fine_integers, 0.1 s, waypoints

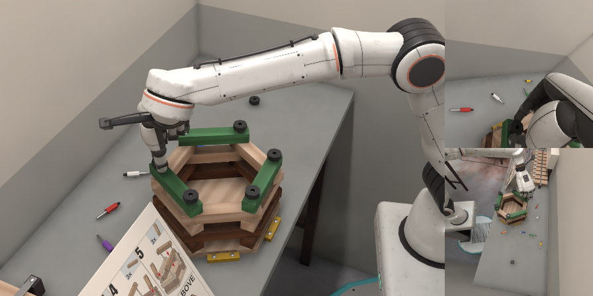R 690 31 180, 1 0 -100, 36 -93 0, 12, tips 16 43 176, 22 89 178, 9 64 89, -14 61 79, -31 60 72. Base. Camera 424 879 969, 11 -75 -65, -99 -15 0
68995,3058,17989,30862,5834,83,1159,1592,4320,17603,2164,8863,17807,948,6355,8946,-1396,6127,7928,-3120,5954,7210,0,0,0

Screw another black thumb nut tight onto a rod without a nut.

68797,3028,17989,30509,7540,79,0,2992,7420,16503,2664,5767,16613,941,6360,8941,-1413,6164,7900,-2977,5837,7388,8,-4,-6
